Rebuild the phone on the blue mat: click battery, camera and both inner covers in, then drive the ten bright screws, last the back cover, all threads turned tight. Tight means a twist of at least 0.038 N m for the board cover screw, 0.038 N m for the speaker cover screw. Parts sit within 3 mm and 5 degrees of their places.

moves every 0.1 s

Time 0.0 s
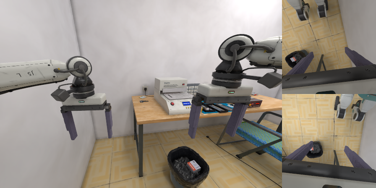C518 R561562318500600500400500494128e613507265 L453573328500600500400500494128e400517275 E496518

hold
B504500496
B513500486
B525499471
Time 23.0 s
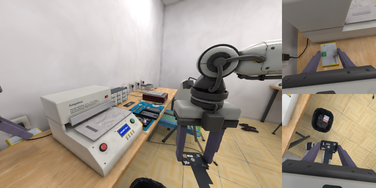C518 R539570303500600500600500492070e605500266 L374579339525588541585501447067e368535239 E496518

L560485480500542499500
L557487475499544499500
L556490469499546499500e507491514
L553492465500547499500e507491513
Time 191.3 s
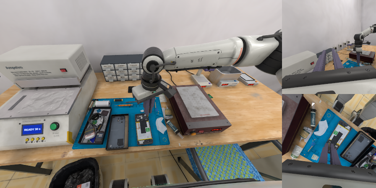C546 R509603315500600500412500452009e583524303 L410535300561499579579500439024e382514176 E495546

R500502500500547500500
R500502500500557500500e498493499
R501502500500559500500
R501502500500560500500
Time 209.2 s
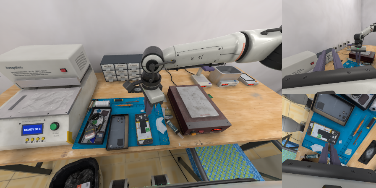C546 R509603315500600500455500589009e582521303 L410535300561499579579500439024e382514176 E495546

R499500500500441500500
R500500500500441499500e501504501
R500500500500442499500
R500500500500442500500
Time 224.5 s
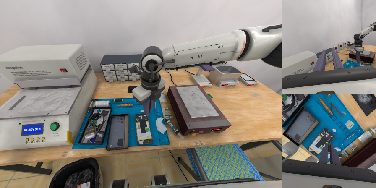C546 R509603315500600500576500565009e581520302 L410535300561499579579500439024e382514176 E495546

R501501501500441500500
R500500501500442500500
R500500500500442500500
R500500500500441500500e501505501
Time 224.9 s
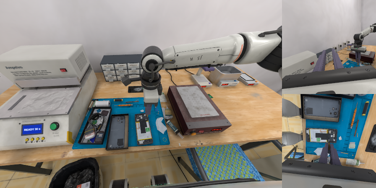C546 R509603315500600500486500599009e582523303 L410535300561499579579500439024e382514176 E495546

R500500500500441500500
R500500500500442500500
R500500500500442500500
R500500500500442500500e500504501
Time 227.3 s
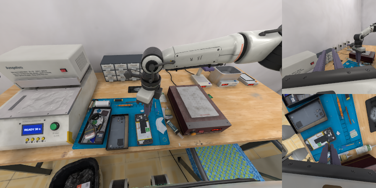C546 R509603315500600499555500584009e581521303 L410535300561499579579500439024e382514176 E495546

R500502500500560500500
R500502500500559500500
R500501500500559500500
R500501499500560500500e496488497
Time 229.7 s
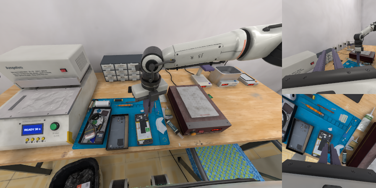C546 R509603315500600500589500547009e581519302 L410535300561499579579500439024e382514176 E495546

R500500500500441500500e502506501
R500500500500441500500
R500500501500442500500
R500500501500442500500
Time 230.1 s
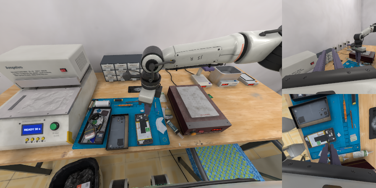C546 R509603315500600500519500598009e582522303 L410535300561499579579500439024e382514176 E495546

R500500500500442500500e501505501
R500500500500441500500
R500501500500441500500
R500501500500442500500
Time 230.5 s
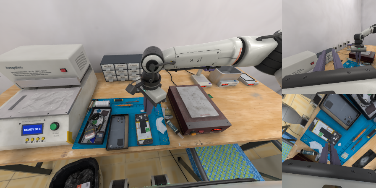C546 R509603315500600500444500583009e582525303 L410535300561499579579500439024e382514176 E495546

R500500500500442500500e499504501
R500499500500442500500
R500499500500442500500
R500500500500441499500
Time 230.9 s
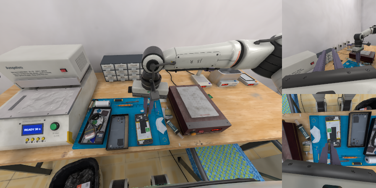C546 R509603315500600500400500510009e583527304 L410535300561499579579500439024e382514176 E495546

R499501500500441499500e499503501
R499500500500446500500
R500501500500467500500
R501503499500492500500
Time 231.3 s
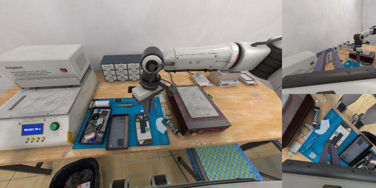C546 R509603315500600500420500440009e583529304 L410535300561499579579500439024e382514176 E495546

R501503499500522500500
R501502500500547500500
R501502500500557500500e500494499
R500502500500559500500
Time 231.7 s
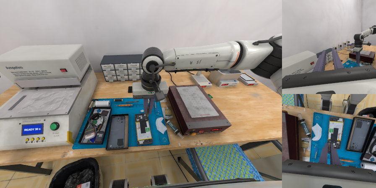C546 R509603315500600501400500503009e583528304 L410535300561499579579500439024e382514176 E495546

R500502499500560500500
R501502500499560500500
R501502500499559500500e500494499
R500502500500559500500
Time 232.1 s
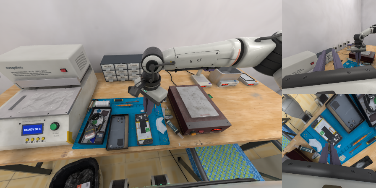C546 R509603315500600500440500580009e582526304 L410535300561499579579500439024e382514176 E495546

R500502499500560500500
R500502499500560500500
R501502500500560500500e498494499
R500502500500559500500
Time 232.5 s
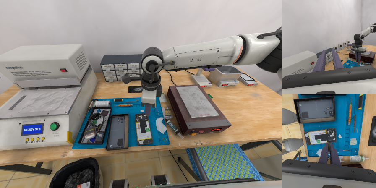C546 R509603315500600500525500597009e582523303 L410535300561499579579500439024e382514176 E495546

R500502500500559500500
R500502499500560500500e498490498
R500502499500560500500
R500502499500559500500
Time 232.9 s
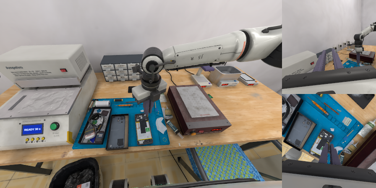C546 R509603315500600500591500542009e581519302 L410535300561499579579500439024e382514176 E495546

R500502499500559500500
R500502499499560500500
R500502500499560500500e496490498
R500502500500559500500
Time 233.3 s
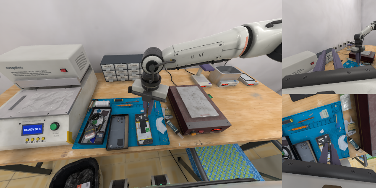C546 R509604315500600500590500456009e580516302 L410535300561499579579500439024e382515176 E495546

R499502499500559500500
R499502500500556500500
R500502500500535500500
R500502500500513500500
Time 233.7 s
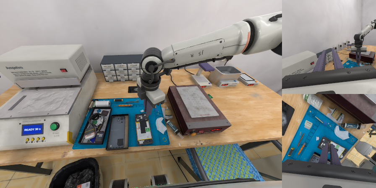C546 R509604315500600500546500411009e579513301 L410535300561499579579500439024e382514176 E495546

hold
hold
R500500500
R500498500500496500500
R500498500500476500500
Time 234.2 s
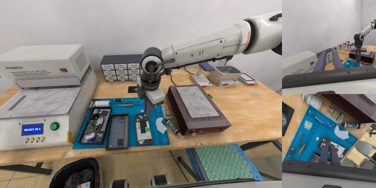C546 R509603315500600500546500411009e579512301 L410535300561499579579500439024e382514176 E495546

R500499500500454500500
R500500500500444500500
R500500500500442500500e503508502
R500500501500442500500
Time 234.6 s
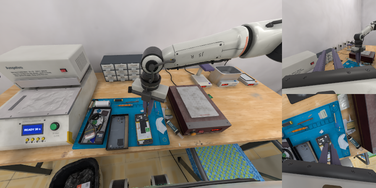C546 R509603315500600500596500471009e580516302 L410535300561499579579500439024e382514176 E495546

R500500501500442500500
R500501500500441500500
R500500500500441500500e502506501
R501500500500442500500
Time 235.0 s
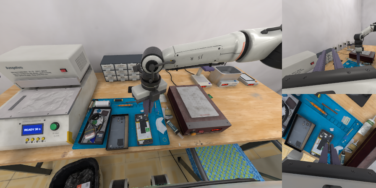C546 R509603315500600500588500547009e581520302 L410535300561499579579500439024e382515176 E495546

R500500500500442500500
R500500500500441500500
R500500501500441500500
R500500501500442500500e500504501
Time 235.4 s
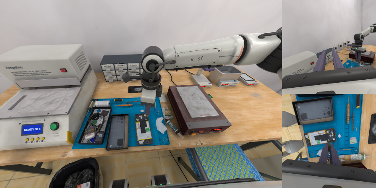C546 R509603315500600500508500600009e582524303 L410535300561499579579500439024e382514176 E495546

R500500500500442500500
R500500500500442500500
R500500500500442500500
R500500500500442500500
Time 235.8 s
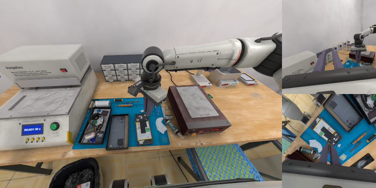C546 R509603315500600500428500569009e583526304 L410535300561499579579500439024e382514176 E495546

R500500500500441500500e498503501
R500501500500441499500
R499500500500442500500
R499500500500442500500
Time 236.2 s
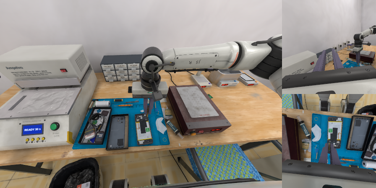C546 R509603315500600500401500487009e583529304 L410535300561499579579500439024e382515176 E495546

R500500500500446500500
R500502499500466500500
R501503500501492500500e502497499
R501502500501523500500
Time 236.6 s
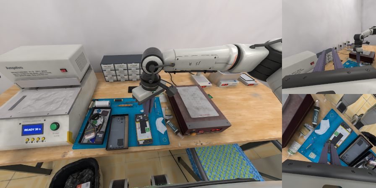C546 R509604315500600500419500441009e583530304 L410535300561499579579500439024e382515176 E495546

R501502500500547500500
R500502500499557500500
R500502500499559500500
R500502500500559500500e500493499
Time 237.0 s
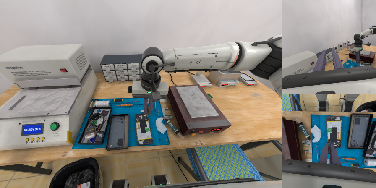C546 R509603315500600500400500504009e583528304 L410535300561499579579500439024e382514176 E495546

R501502499500559500500
R501502499500559500500
R501502500499559500500
R500502500499559500500
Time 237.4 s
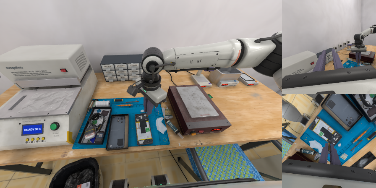C546 R509604315500600500449500586009e583526304 L410535300561499579579500439024e382514176 E495546

R500502499500560500500e498493499
R500502499500560500500
R500502499500559500500
R500502500500559500500
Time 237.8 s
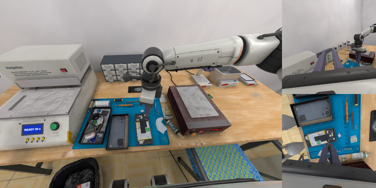C546 R509603315500600500535500594009e582523303 L410535300561499579579500439024e382514176 E495546

R500502499500559500500e499490498
R500502499500559500500
R500502499500559500500
R500502499499560500500
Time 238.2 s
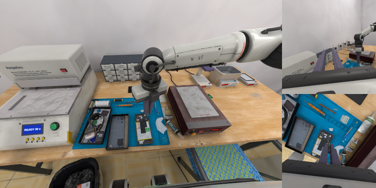C546 R509603315500600500591500542009e581520302 L410535300561499579579500439024e382514176 E495546

R500502499499560500500
R500502500500559500500e496490498
R500502500500559500500
R500502500499559500500
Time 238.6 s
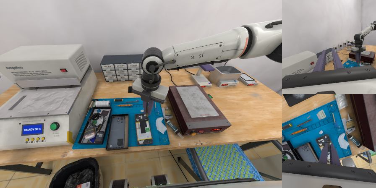C546 R509604315499600500584501446009e580516302 L410535300561499579579500439024e382514176 E495546

R500502499499555500500
R500502499500534500500
R501502499500512499500
hold
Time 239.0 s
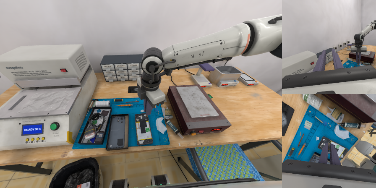C546 R509604315499600501545501411009e580514301 L410535300561499579579500439024e382514176 E495546

hold
R501500500
R500499500500496500500
R500498500500476500500
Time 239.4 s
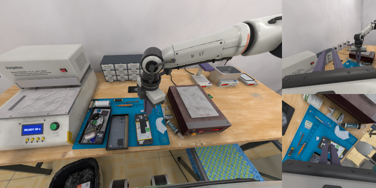C546 R509603315500600500552501414009e580514301 L410535300561499579579500439024e382514176 E495546

R500499500500454500500
R500500500500444500500e502507502
R501500500500442500500
R501500500500441500500
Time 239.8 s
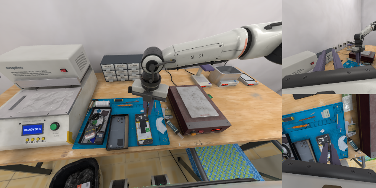C546 R509603315500600500596500471009e581517302 L410535300561499579579500439024e382514176 E495546

R500500500500441500500
R500500501500442500500
R500500501500442500500e501506501
R500500500500442500500
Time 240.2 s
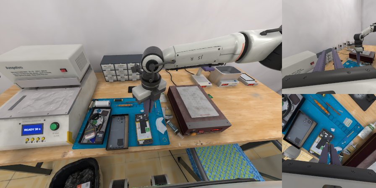C546 R509603315500600500576500565009e582521303 L410535300561499579579500439024e382514176 E495546

R500500500500441500500
R500500500500441500500
R500500501500442500500e501505501
R500500500500442500500
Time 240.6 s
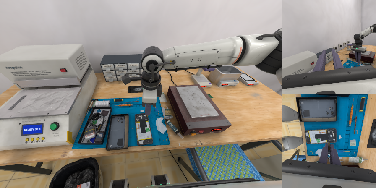C546 R509603315500600500497500600009e582524303 L410535300561499579579500439024e382514176 E495546

R500500501500442500500
R500501501500442500500
R500500500500441500500e499504501
R500499500500441500500
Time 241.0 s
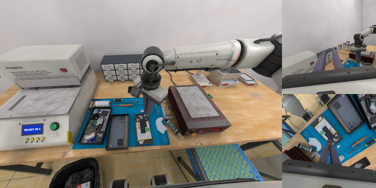C546 R509603315500600500420500560009e583527304 L410535300561499579579500439024e382515176 E495546

R500500500500442500500
R500501500500442500500
R499500500500441500500e500501500
R500500499500441499500
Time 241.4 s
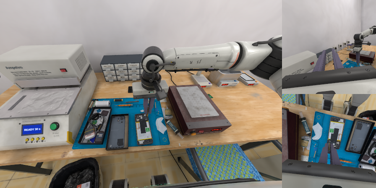C546 R509603315500600500403500476009e583528304 L410535300561499579579500439024e382514176 E495546

R500500499500446499500
R500502500500467500500
R500503500500492500500
R500502500500523500500
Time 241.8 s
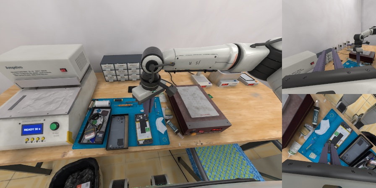C546 R509603315500600500417500445009e583530304 L410535300561499579579500439024e382514176 E495546

R500502500500547500500
R501502500500557500500
R501502500500559500500e501494499
R501502500500560500500
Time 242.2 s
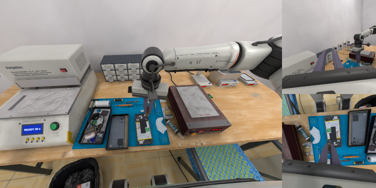C546 R509603315500600500403500526009e583528304 L410535300561499579579500439024e382515176 E495546

R500502499500560500500
R500502499500559500500
R500502500500559500500e500494499
R501502500500560500500
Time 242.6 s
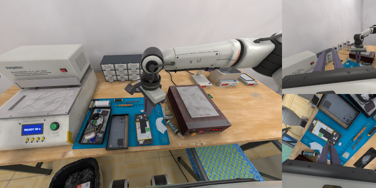C546 R509603315500600500449500586009e582526304 L410535300561499579579500439024e382514176 E495546

R501502500500560500500
R500502499500560500500
R500502499500560500500e499493499
R500502499500559500500
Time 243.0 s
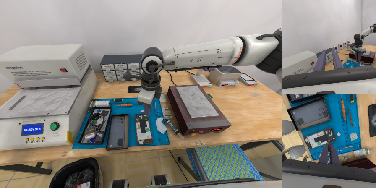C546 R509604315500600500545500589009e582524303 L410535300561499579579500439024e382515176 E495546

R501502500500559500500
R501502500500560500500
R500502499500560500500e498491498
R500502499500560500500
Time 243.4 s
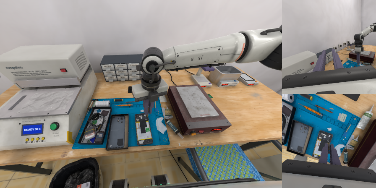C546 R509603315500600500598500521009e582521303 L410535300561499579579500439024e382514176 E495546

R500502499500559500500
R500502499499559500500
R500502500499560500500e496490498
R500502500500560500500
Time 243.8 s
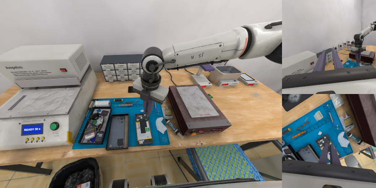C546 R509603315500600500584500446009e581517302 L410535300561499579579500439024e382514176 E495546

R500502500500556500500
R500502500500535500500
hold
R500502500500503500500
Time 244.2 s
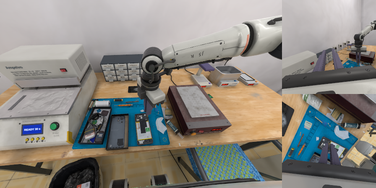C546 R509603315500600500546500411009e580515301 L410535300561499579579500439024e382514176 E495546

hold
hold
R500500500
R500498500500496500500
R500498500500476500500
